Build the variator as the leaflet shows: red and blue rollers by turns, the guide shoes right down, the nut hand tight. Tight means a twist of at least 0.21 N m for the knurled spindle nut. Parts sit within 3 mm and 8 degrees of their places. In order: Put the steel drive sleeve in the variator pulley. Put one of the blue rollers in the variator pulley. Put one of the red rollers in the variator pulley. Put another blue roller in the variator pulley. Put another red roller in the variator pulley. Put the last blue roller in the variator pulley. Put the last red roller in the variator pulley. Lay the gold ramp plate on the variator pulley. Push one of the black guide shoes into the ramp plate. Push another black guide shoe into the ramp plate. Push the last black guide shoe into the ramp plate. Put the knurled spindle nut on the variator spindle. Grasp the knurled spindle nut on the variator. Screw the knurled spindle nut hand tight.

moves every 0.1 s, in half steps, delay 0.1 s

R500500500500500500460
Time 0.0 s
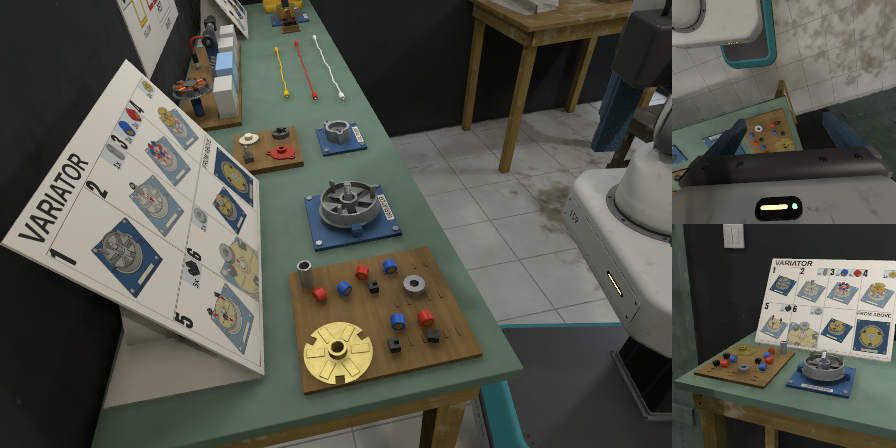C542 R554553316499600499498499400110e619478380

R491506505500500500460
R477514511501500498460
R455526520501500498460
R435538528500500500460
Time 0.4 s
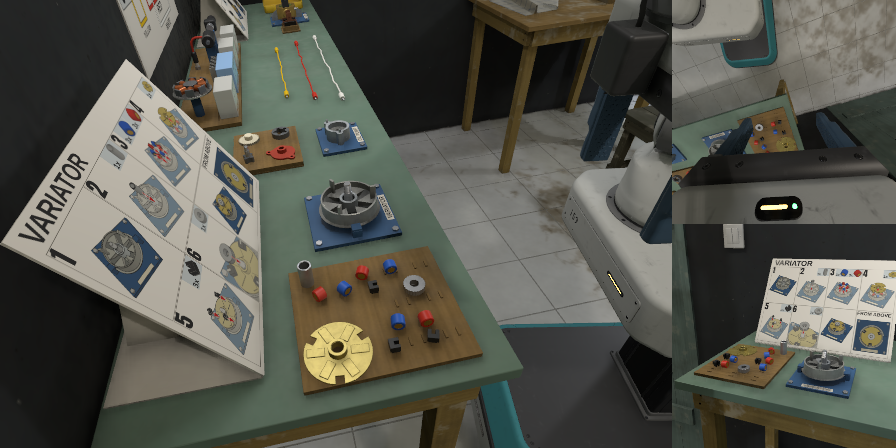C542 R550555318500600500498500400087e618478379

R423546536500500500460
R417550537500500500463
R414550538
R414550538
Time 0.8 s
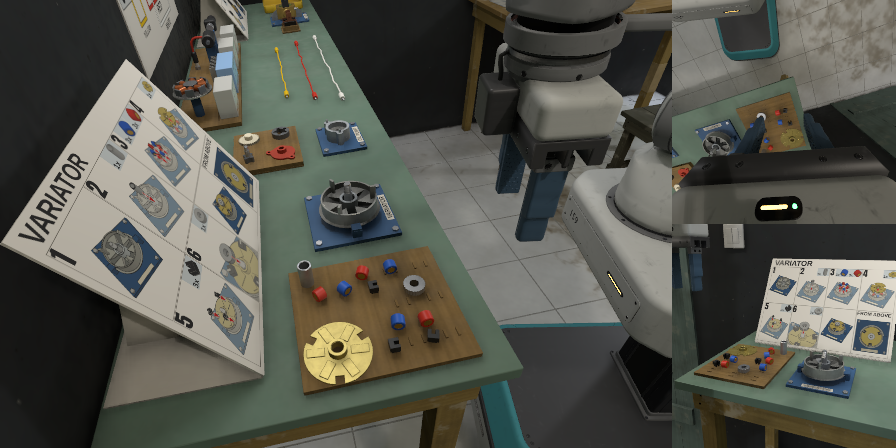C542 R533565326501600500498500400051e609479374

R414550538
R414550538
R414550538
R414552538
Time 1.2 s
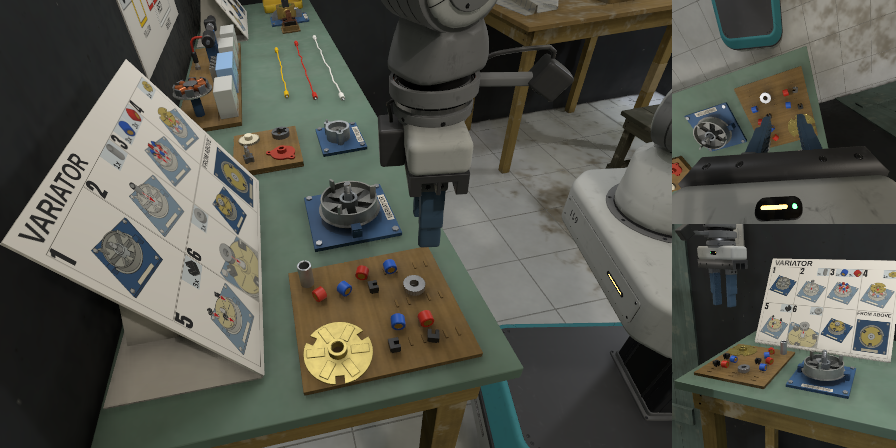C542 R515576334501600500498500400037e595482370

R414552538
R414550538
R414550538
R414550538
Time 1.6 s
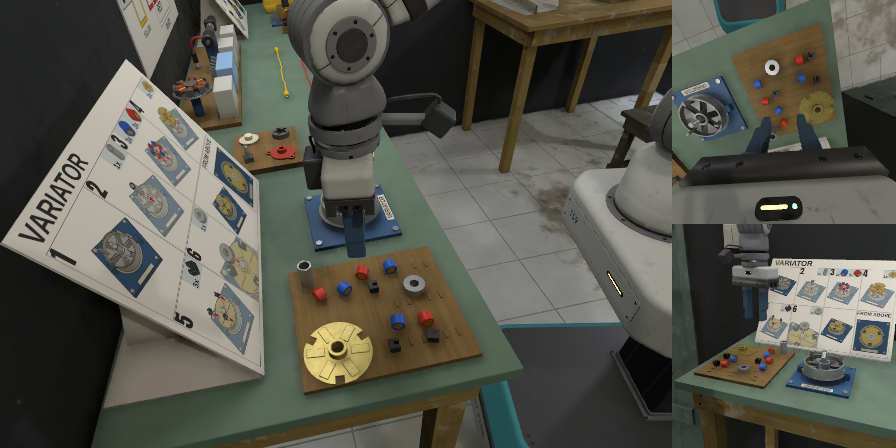C542 R497587343501600500498500400037e579489368

R421550535
R434546530
R453538519
R472530511
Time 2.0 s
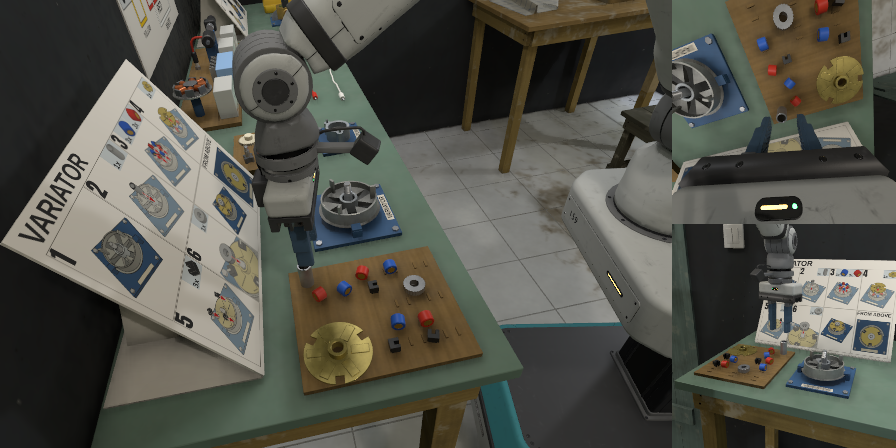C542 R481597350501600500498500400037e563498369

R488518505
R496506503
hold
hold
R501500498
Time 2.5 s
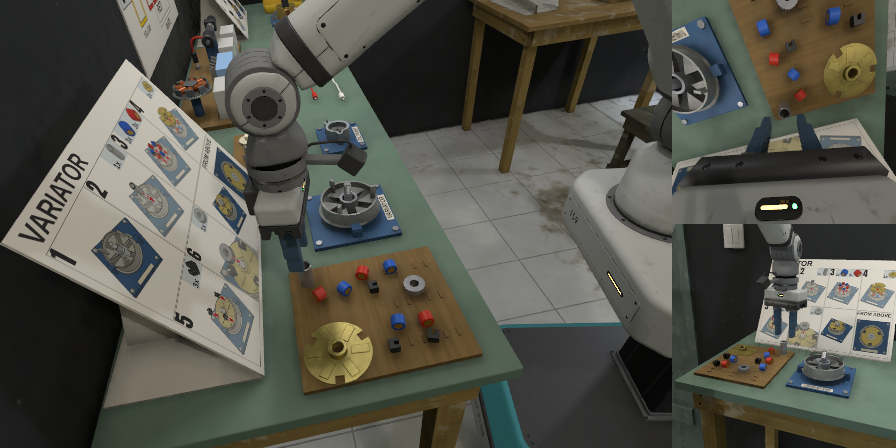C542 R478601351500600500498500400037e560502369

hold
hold
hold
R503506499
R505514498
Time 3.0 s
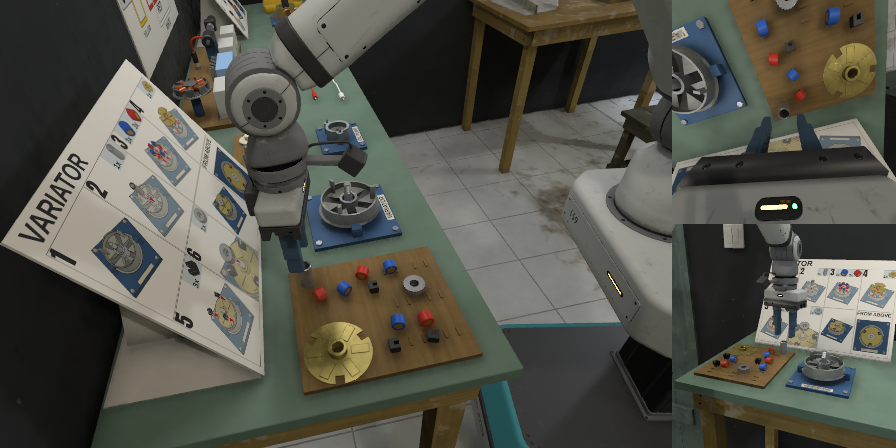C542 R478601351500600500498500400037e560501369

R505516498
R503514499
R503516499
R502518501
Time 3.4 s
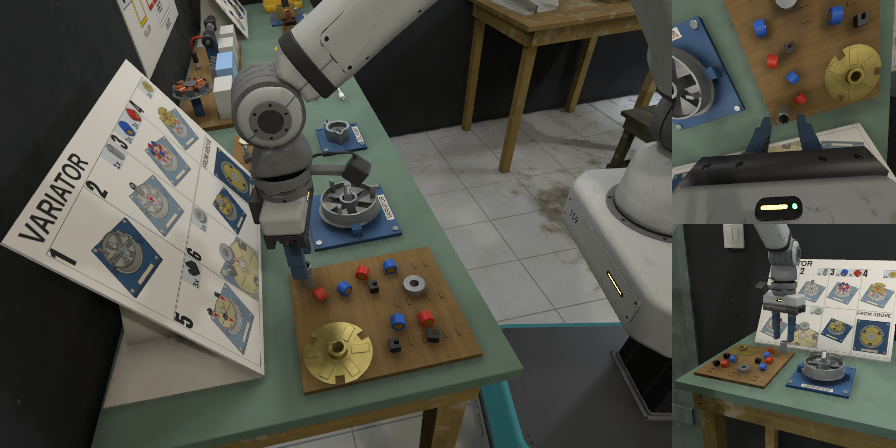C542 R479604351500600500498500400037e559502368

R500512500
R500504500
hold
R502498501500500500464
hold
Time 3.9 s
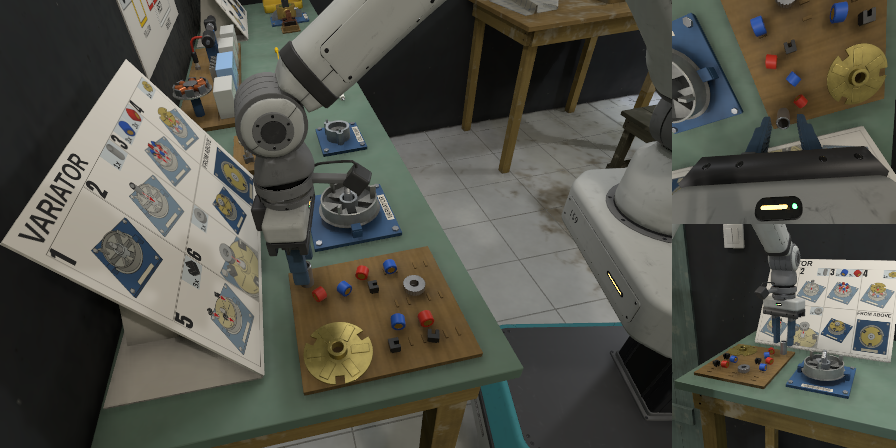C542 R479607351500600500498500400037e558503368

hold
hold
hold
hold
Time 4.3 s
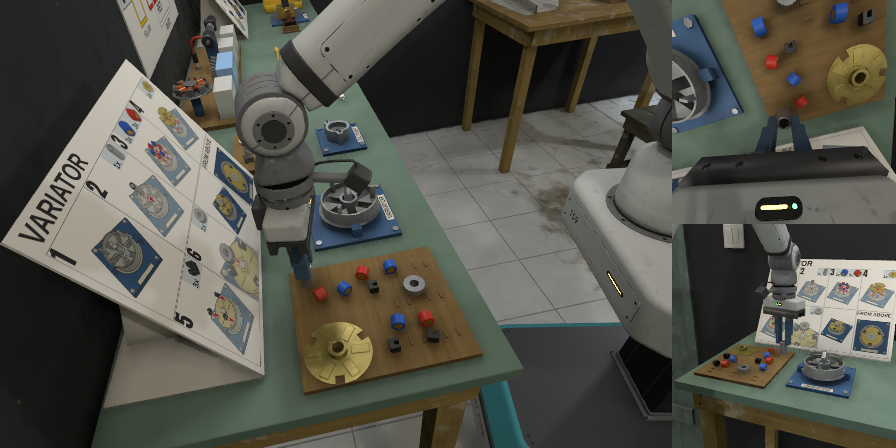C542 R479606351500600500498500400019e558503368

hold
hold
R501482503
R505464513
R516450537
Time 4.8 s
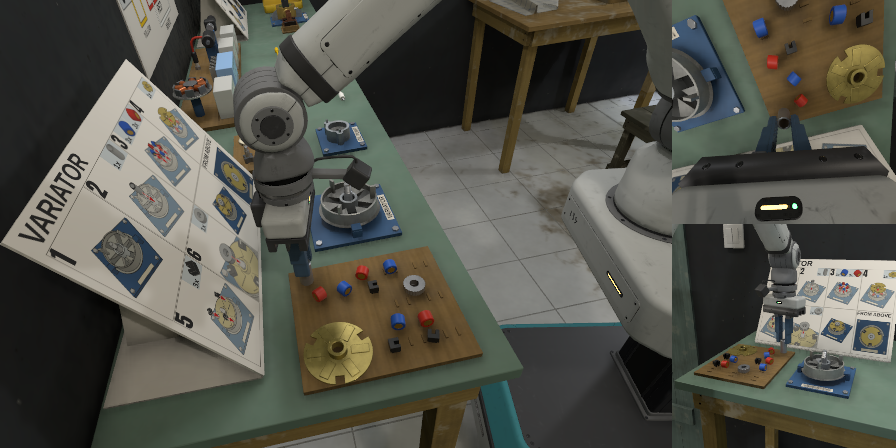C542 R479604351500600500498500400019e559502368

R525448559
R533454578
R538462587
R538468592
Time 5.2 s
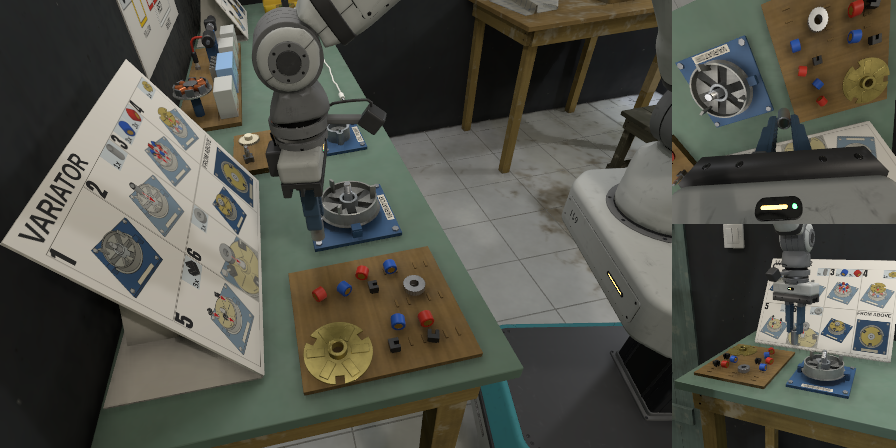C542 R485594365500600500498500400019e567495375

R537470589
R534474581
R528482569
R519496547
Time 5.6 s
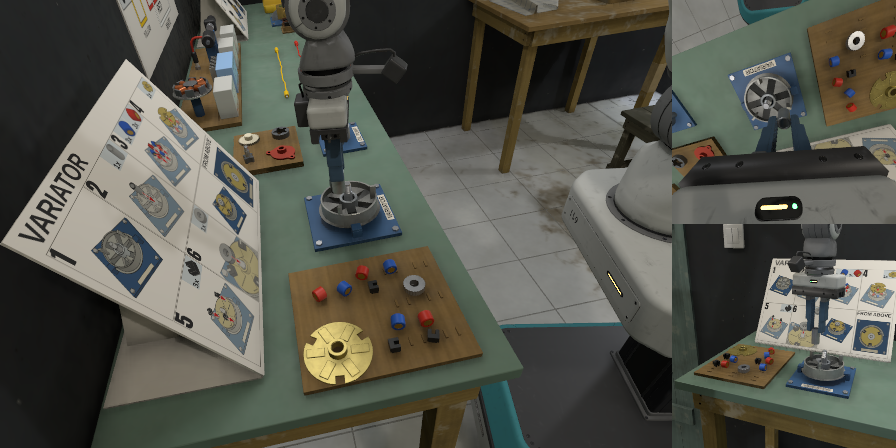C542 R493588383500600500498500400019e576489382

R511506528
R505506513
hold
hold
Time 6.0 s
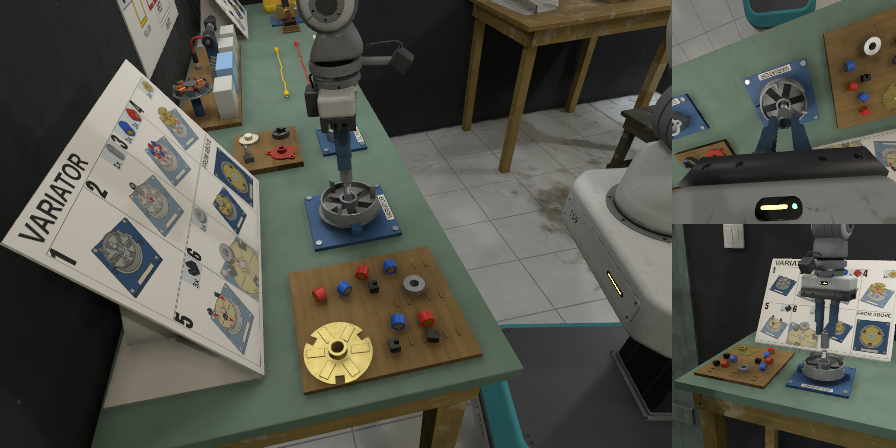C542 R495589389500600500498500400019e578488385

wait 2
R500506500
R500512500
R502520501
R503526499
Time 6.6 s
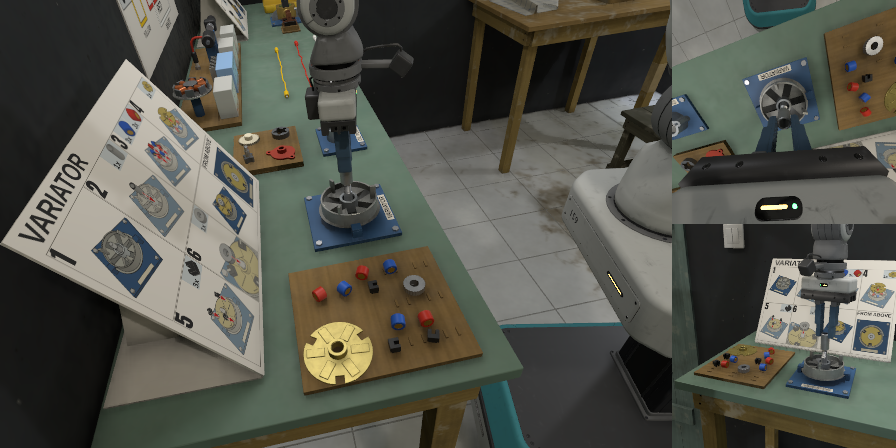C542 R495590389500600500498500400019e577489385

R500532500
R500536500
R500538500
R500536500
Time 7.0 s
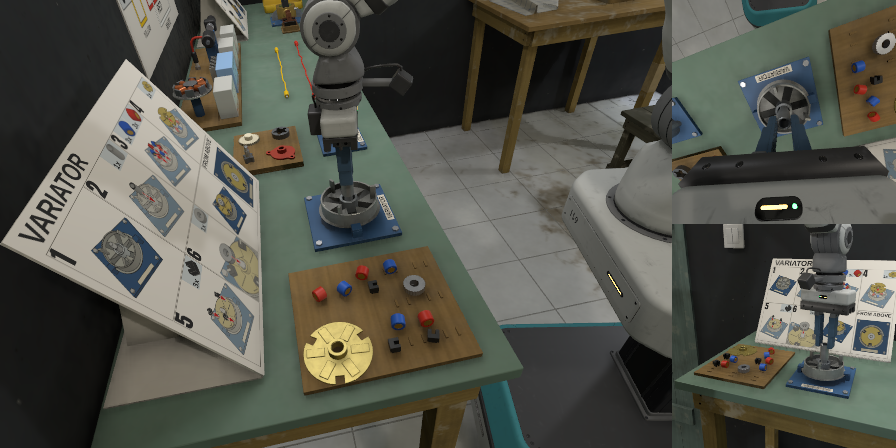C542 R495597389500600500498500400019e574490385

R500534500
R501528498
R503514499
hold
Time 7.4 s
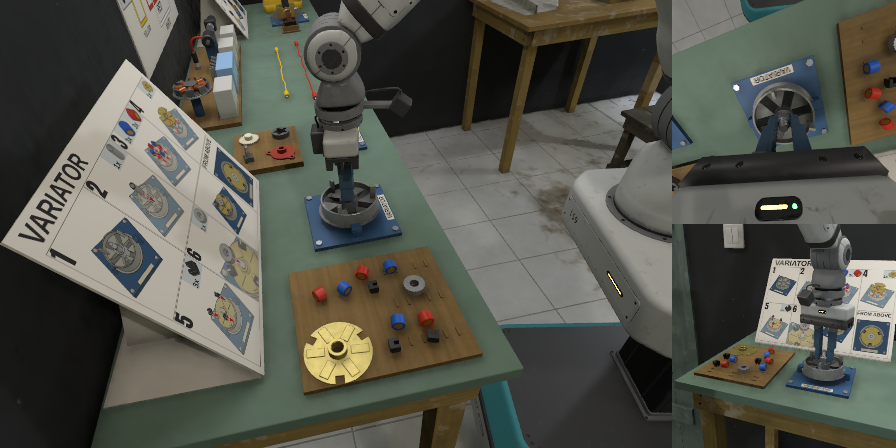C542 R495604389500600500498500400019e571492385

hold
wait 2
R500500500498500499510
hold
R500500500500500500500
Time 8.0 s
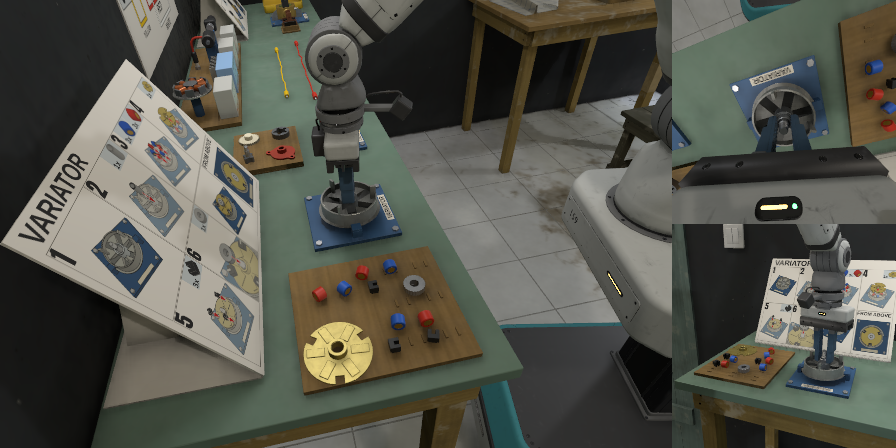C542 R495605389500600500498500400019e571492385

hold
hold
hold
R500488500
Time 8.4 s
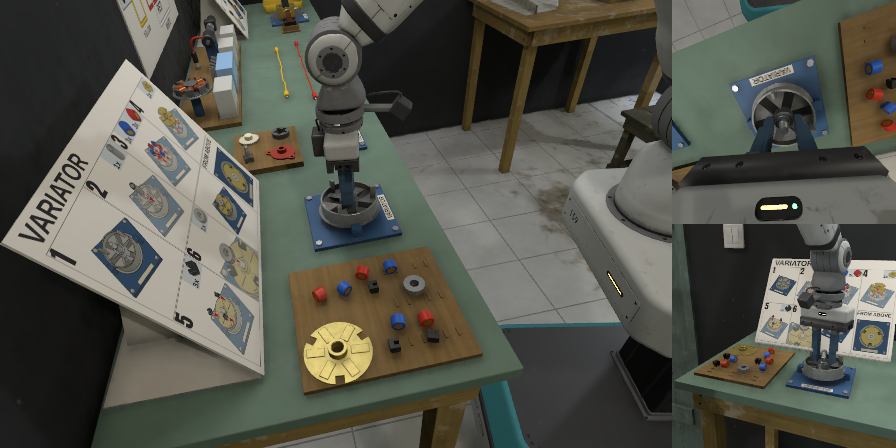C542 R495605389500600500498500400029e571492385

R500470500
R504448493
R507430481
R513442455500500500495
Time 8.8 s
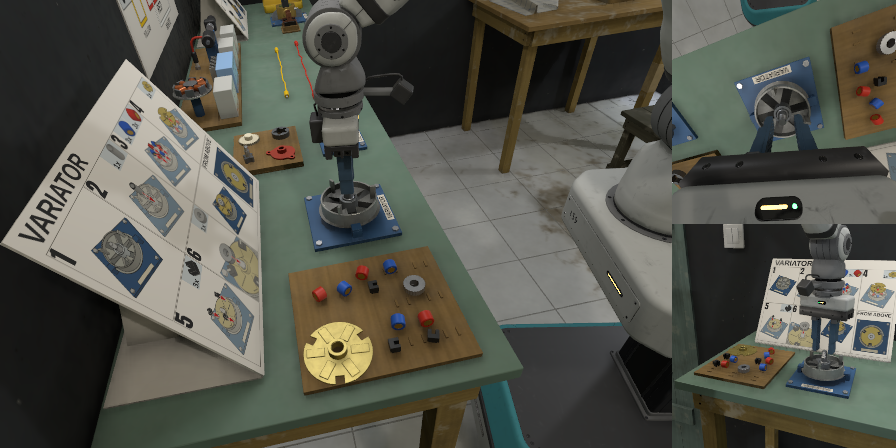C542 R496597388500600500498500400029e574490385

R522482424500498500500
R527514404
R530522397500498500500
R530522397500498500500
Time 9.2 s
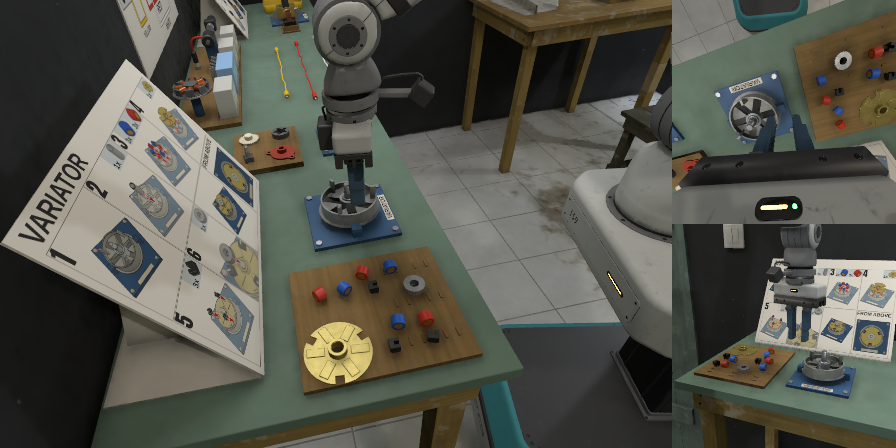C542 R500594371500600500499500400024e579488380

R530522397
R529524399498498499500
R529524399498496499500
R529524405
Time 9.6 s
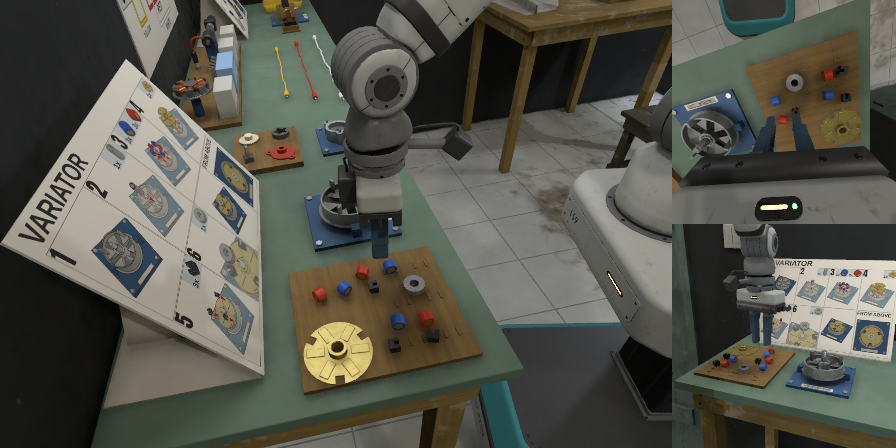C542 R507599349500600500500500400024e580488371

R525524417
R517522437
R510522461500498500500
R505518480
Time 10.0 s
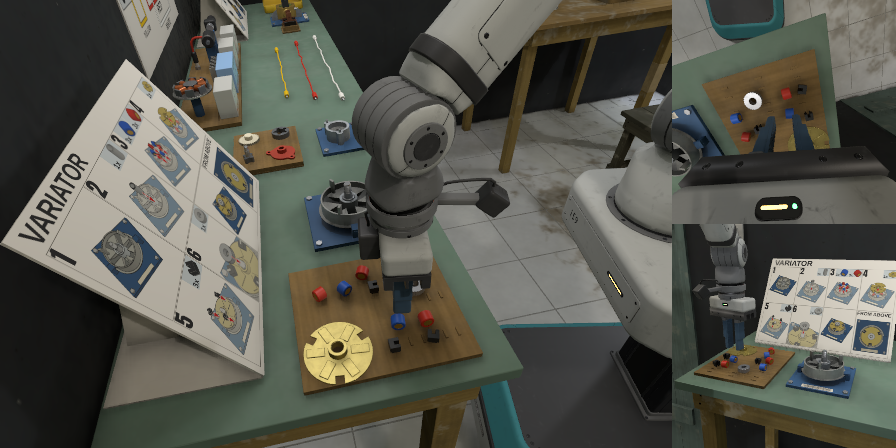C542 R511604332500600500501500400024e579490363

hold
hold
hold
hold
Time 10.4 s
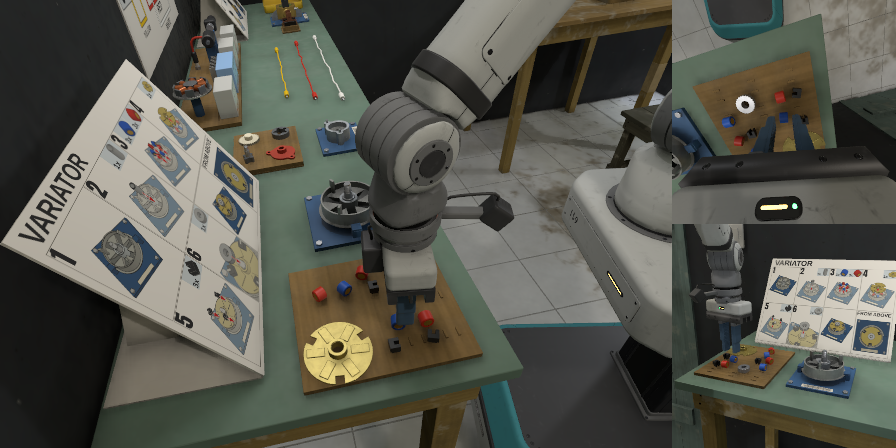C542 R512606331500600500502500400024e578491362

hold
R500512500
R499524502
R499524502498500499500
R502514501
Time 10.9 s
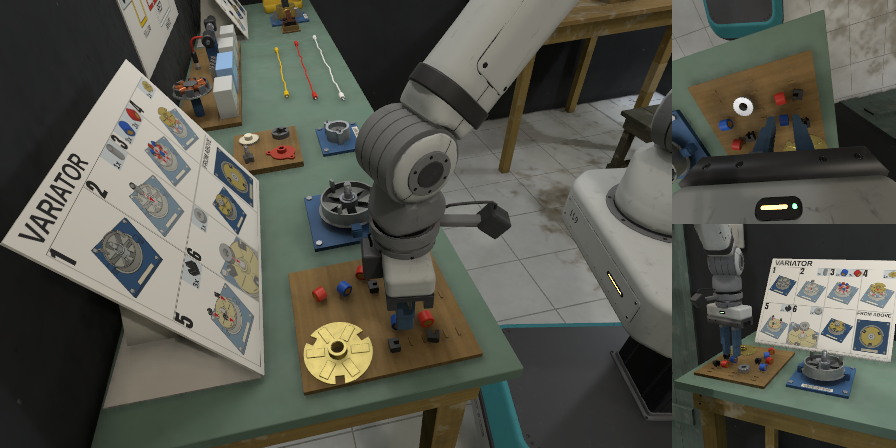C542 R511609331500600500502500400024e577492361

R502506501
hold
hold
R500500500500500500476
hold
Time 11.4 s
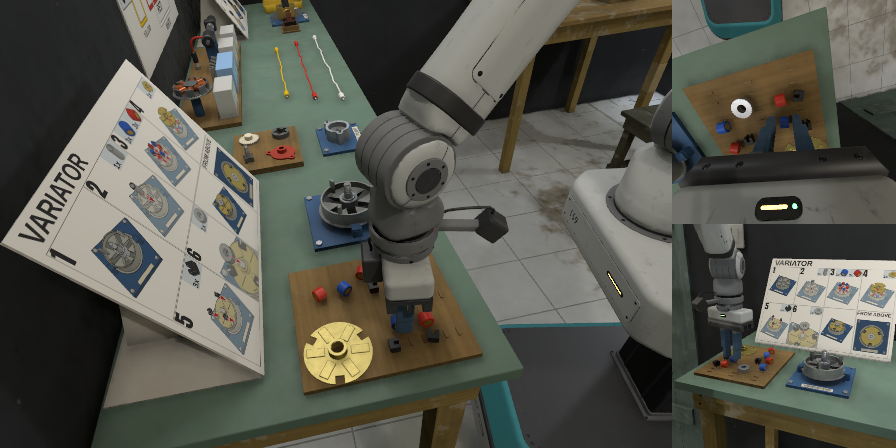C542 R511610331500600500502500400024e576492361

hold
hold
hold
hold
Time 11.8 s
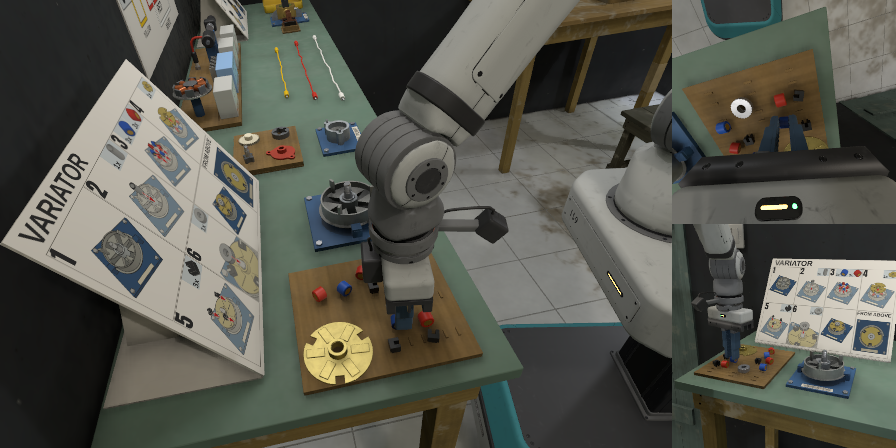C542 R511610331500600500502500400013e576492361

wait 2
R502482501
R499464506
R490456529500504500500
R480458555500510500500
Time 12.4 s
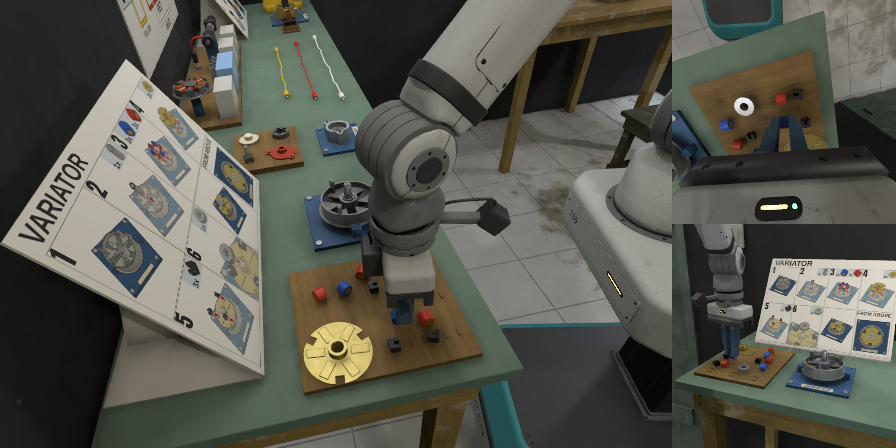C542 R512607331500600500502500400013e578491362

R470464575500514500500
R469470587502514501500
R467476591502514501500
R467478591500516500500
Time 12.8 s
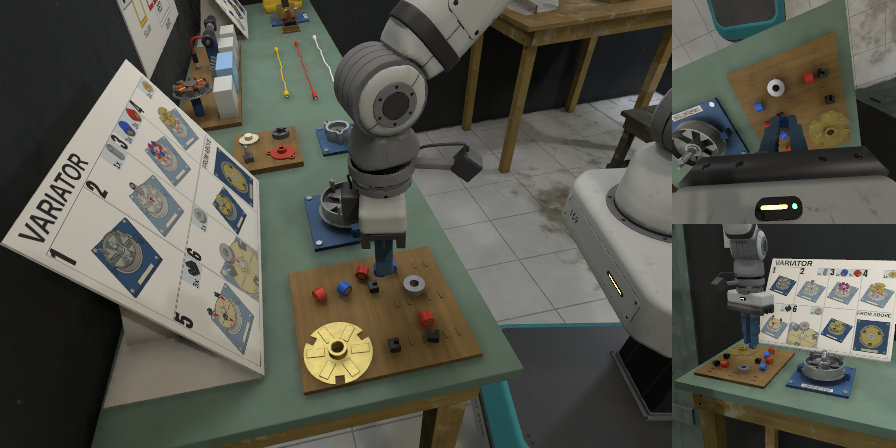C542 R506599346500600499493499400013e579489369

R467476591500516500500
R466476592502516501500
R466476592502516501500
R467480591502514501500
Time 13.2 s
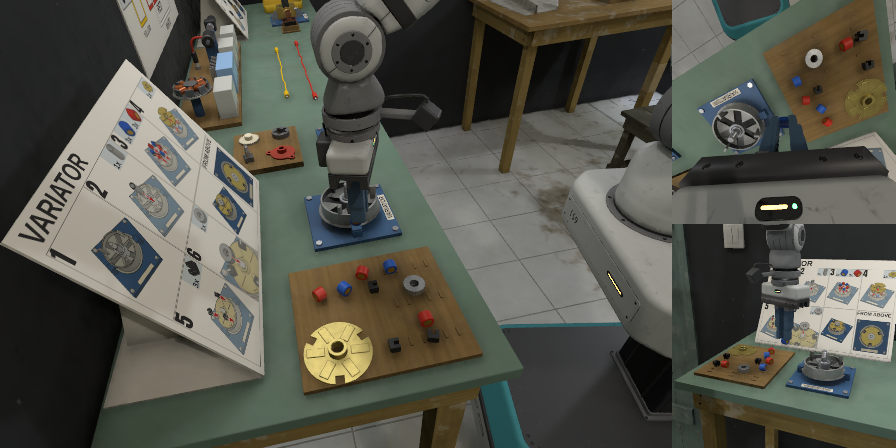C542 R499594366500600499481499402013e578488377

R468492589500514500500
R472508584500514500500
R478536563502510501500
R487556536502506501500
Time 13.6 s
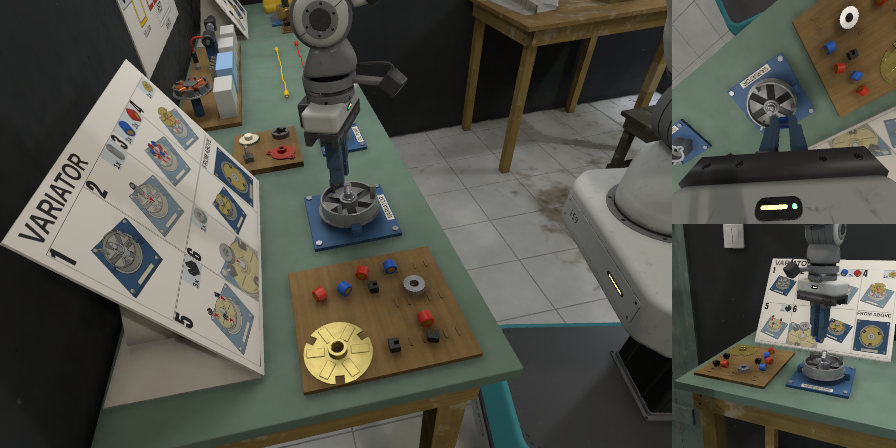C542 R492592386500600499471499404013e574490384

R494554513
R498540504
R503524499
R503516499
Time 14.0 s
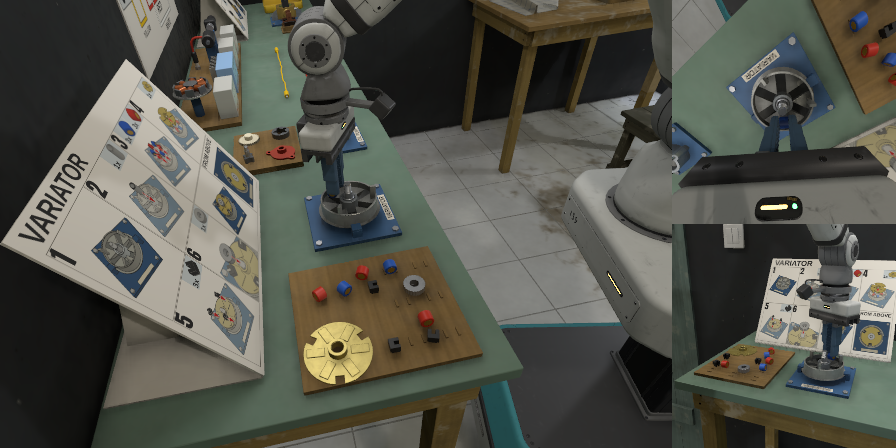C542 R490603391500600500468500405013e568494386

hold
hold
hold
hold
hold
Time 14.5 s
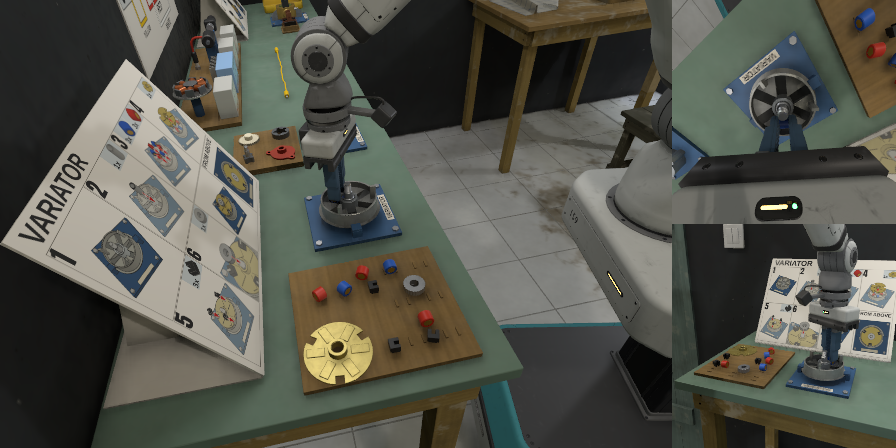C542 R491605391500600500468500405013e567494386

R500500500500500500510
R500500500500500500506
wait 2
R500490500
R500474500
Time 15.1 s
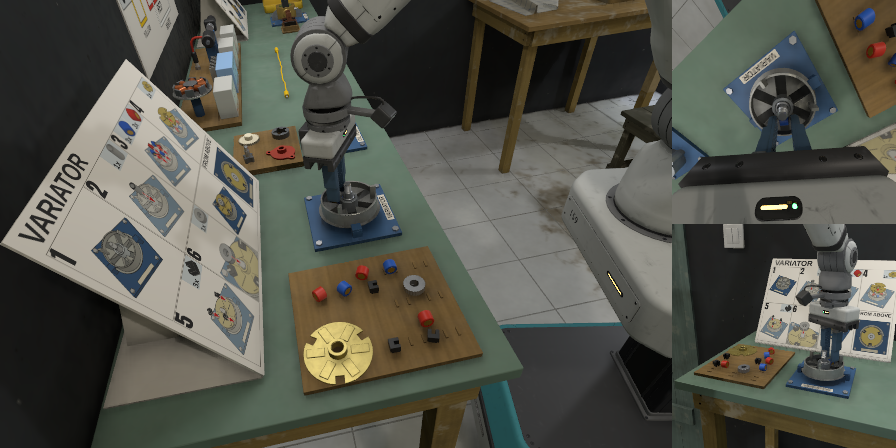C542 R491605391500600500468500405019e567494386

R502450496
R502428492
R505434471500498500500
R511462441500496500500
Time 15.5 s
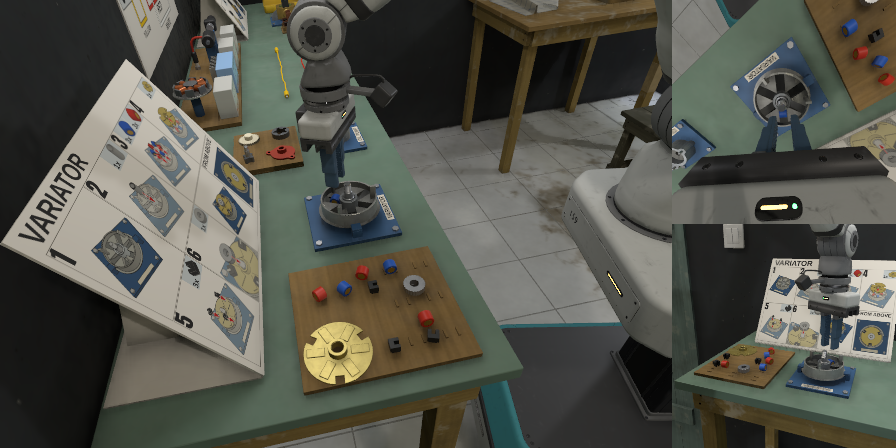C542 R491595390500600500468500405019e572491386

R516498417501492498500
R519524411501492498500
R519538411500492500500
R519542411499492502500
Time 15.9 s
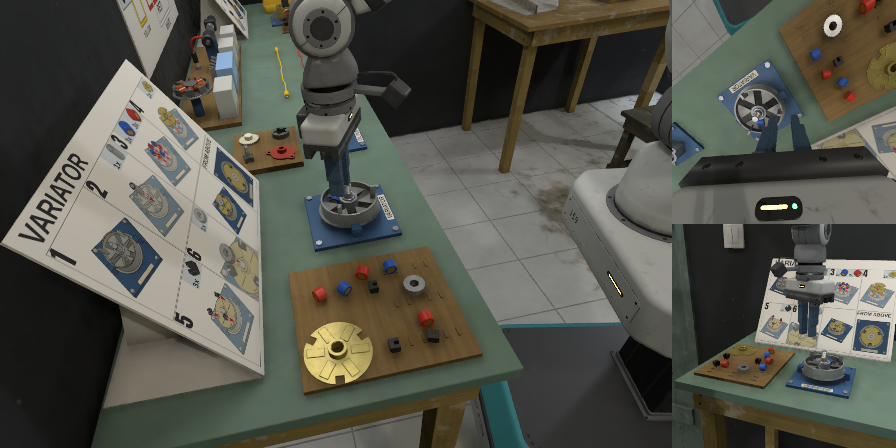C542 R494593374500600500473500404019e575490380

R517540419498494499500
R515538434498494499500
R510534452
R506526470
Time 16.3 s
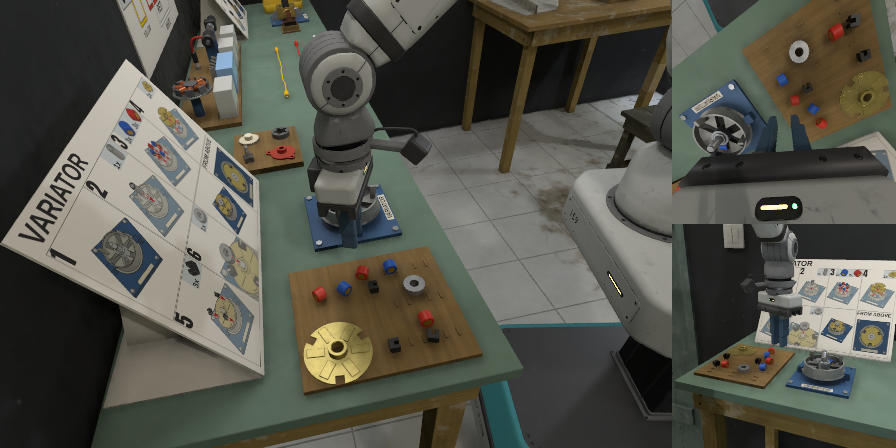C542 R497602357500600500478500402019e573492372

R504518487500498500500
hold
hold
R500498500
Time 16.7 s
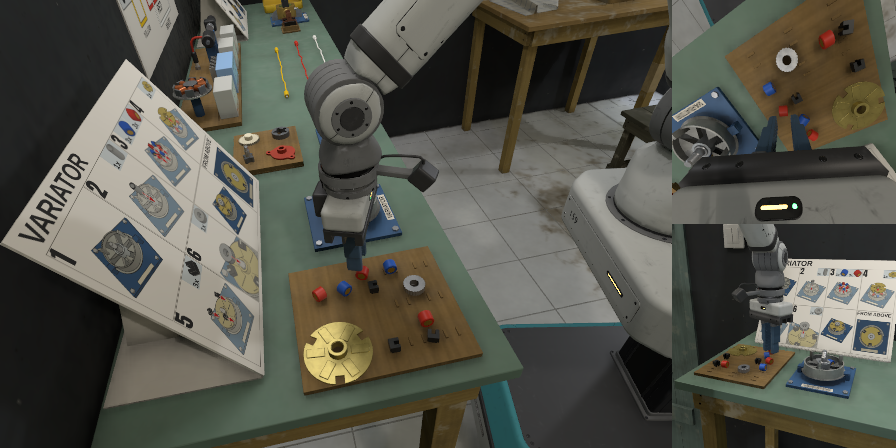C542 R498606353500600500479500402019e571493370

hold
hold
R500500500
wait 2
R500512500500498500500
R500524500
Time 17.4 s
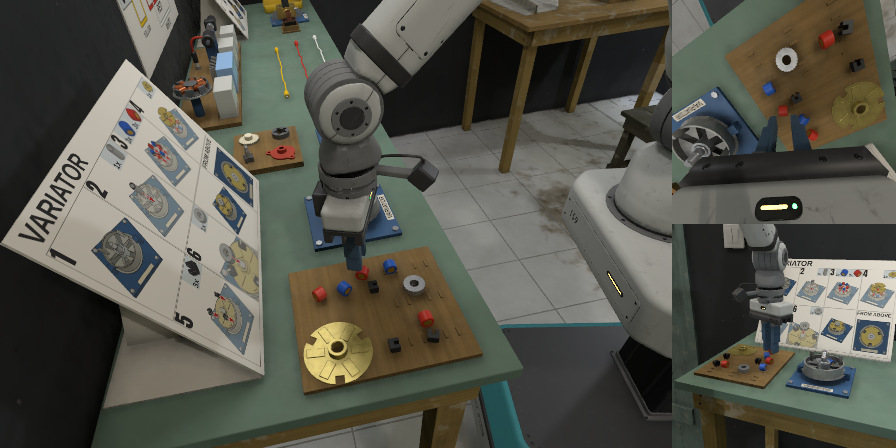C542 R498606353500600500479500402019e571493370

R500524500500498500500
R500516500
hold
R500502500
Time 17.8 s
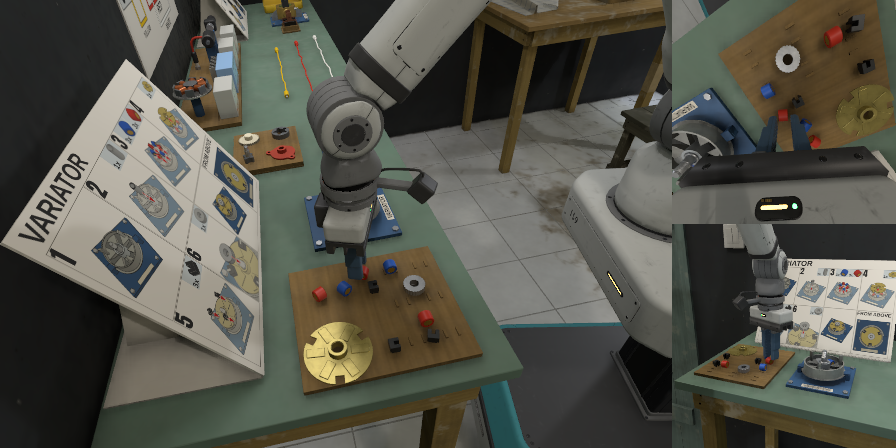C542 R498610353500600500481500402019e569494370

R500500500500500500481
hold
hold
hold
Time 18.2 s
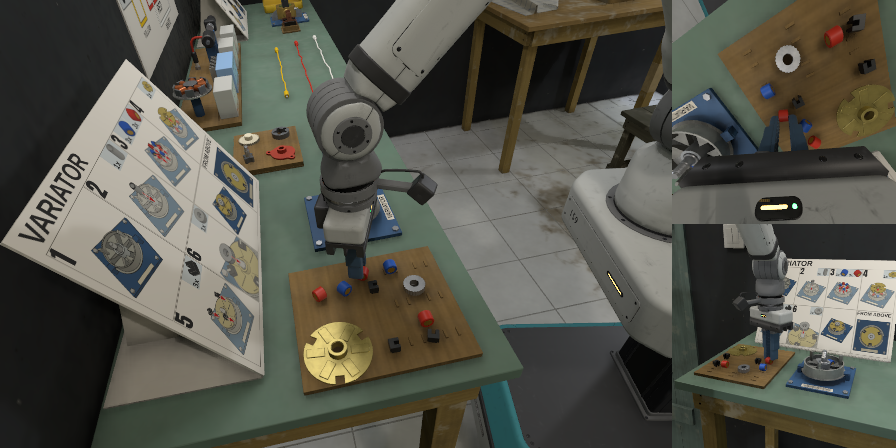C542 R498610353500600500481500402014e569495370

hold
hold
R500480500
R500458504
R501442521500502500500
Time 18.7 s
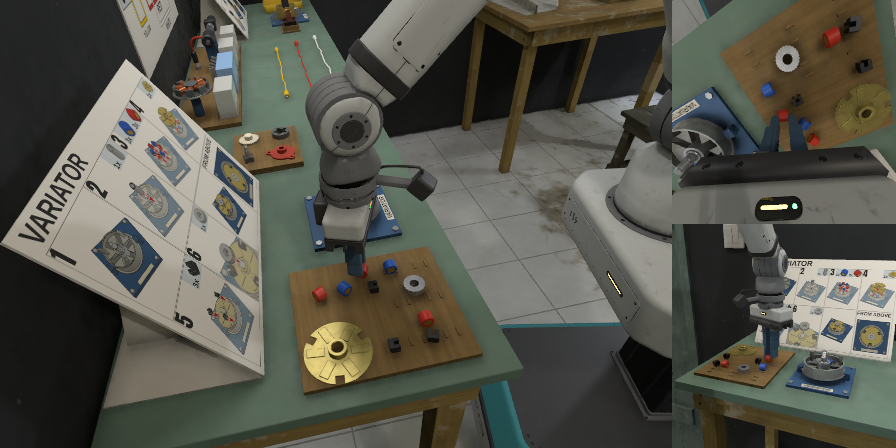C542 R498608353500600500481500402013e569494370

R501440543500504500500
R505452572498508499500
R505468594500510500500
R506476605501512498500
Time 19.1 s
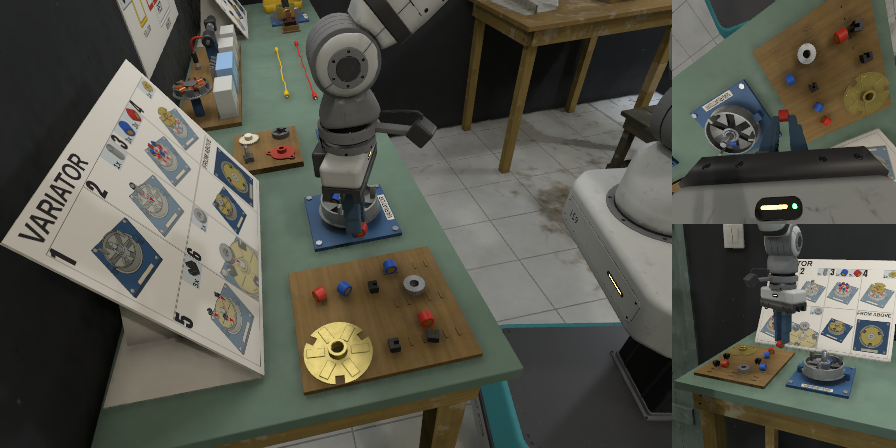C542 R499597364500600499476499403013e576490375

R505482605501512498500
R504508587502510501500
R504536564502506501500
R501548534
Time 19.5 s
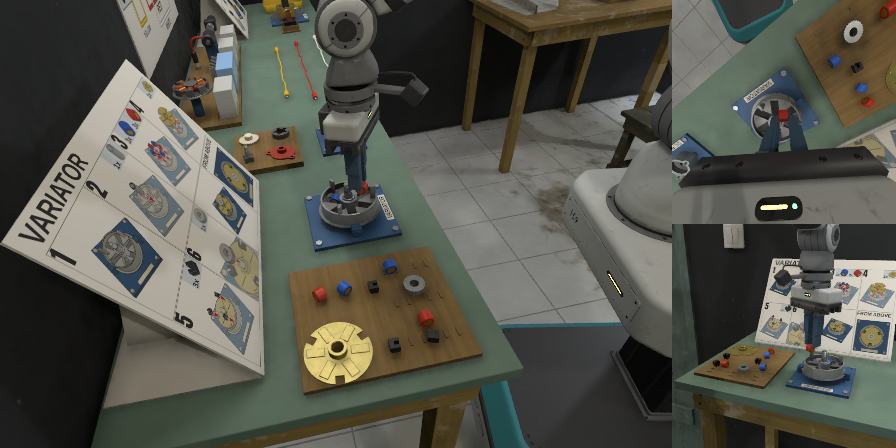C542 R500596385500600499469499405013e579488383

R499544511
R500530500
R501518498
hold
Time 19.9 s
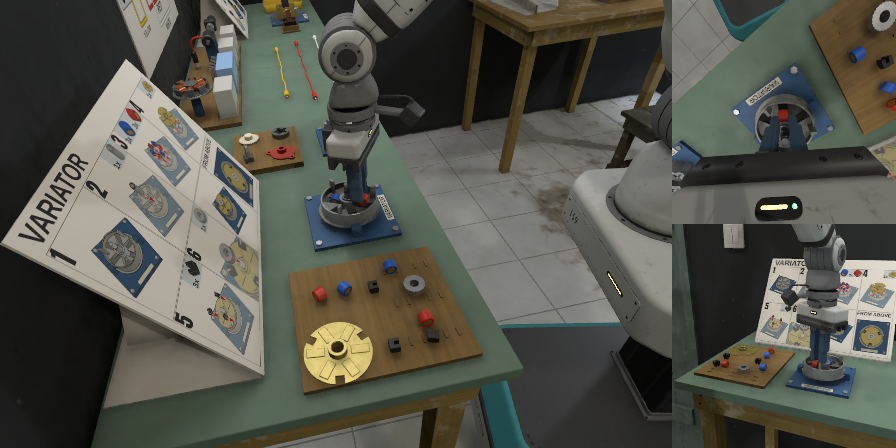C542 R500604387500600500468500405013e574490385

hold
hold
R500500500
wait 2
R500500500500502500510
R500500500500502500506
R500498500500500500500
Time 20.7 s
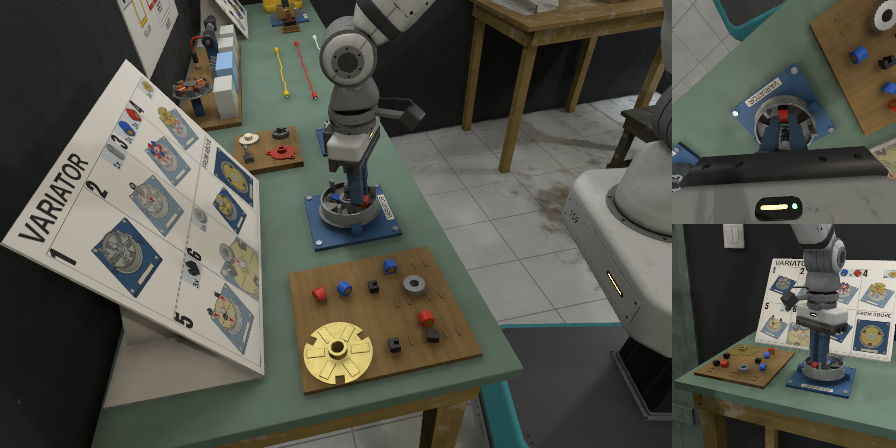C542 R500605387500600500468500405013e574490385

hold
R500490500
R501474498
R504466482500492500505
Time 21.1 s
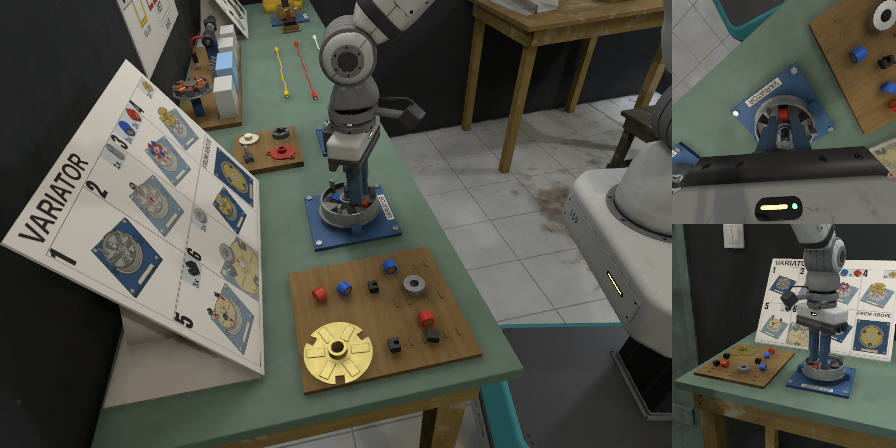C542 R500604387500600500468500405019e574490385

R512474457500480500500
R516490435500470500500
R519502425500466500500
R521510421500464500500
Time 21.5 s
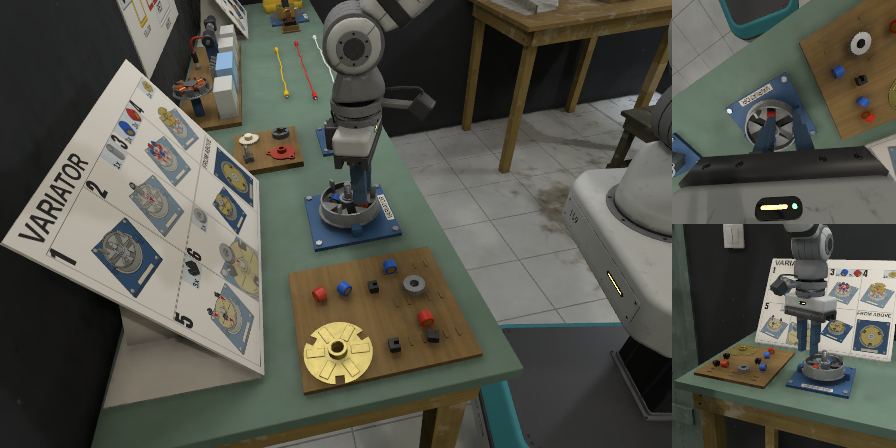C542 R502599379500600500481500402024e578488382

R521514421498464499500
R518514426498466499500
R517516437500470500500
R515518452500478500500
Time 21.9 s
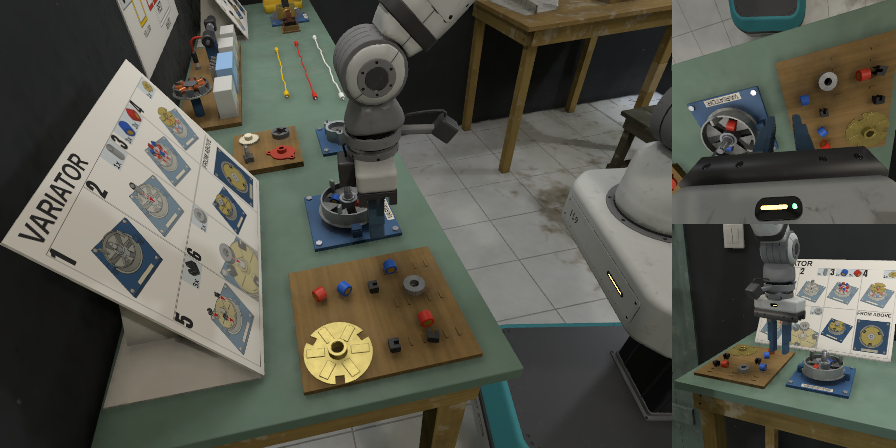C542 R506602362500600500507500400024e579488375

R509520469498486499500
R503514484498492499500
R501506494
hold
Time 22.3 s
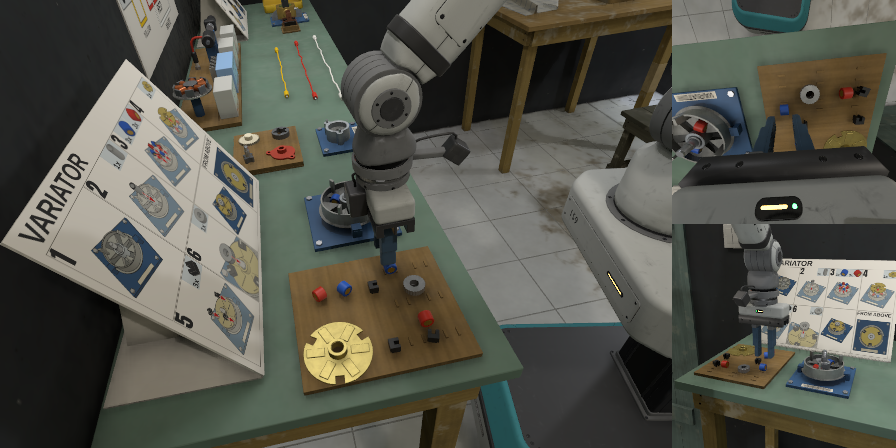C542 R508605355500600500520500402024e578489372

hold
hold
hold
R500512500
R500524500
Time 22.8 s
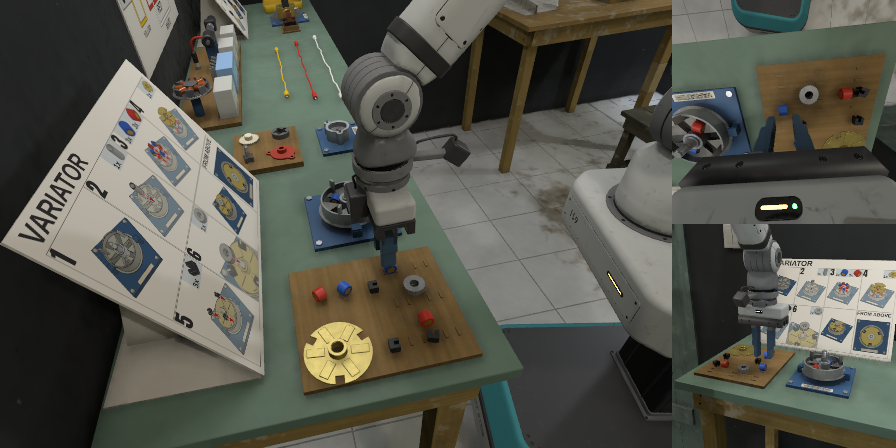C542 R508606354500600500520500402024e578489372

R500524500
R502516501
hold
R500502500
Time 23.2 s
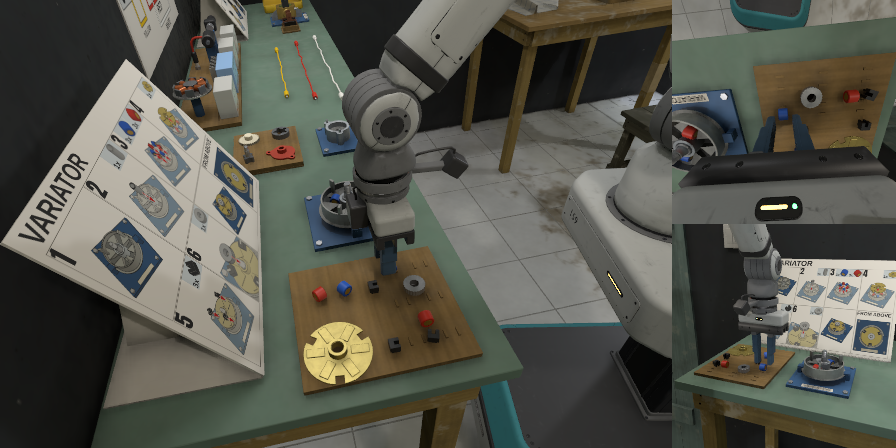C542 R508610354500600500520500402024e575490371

hold
R500500500500500500476
hold
hold
hold
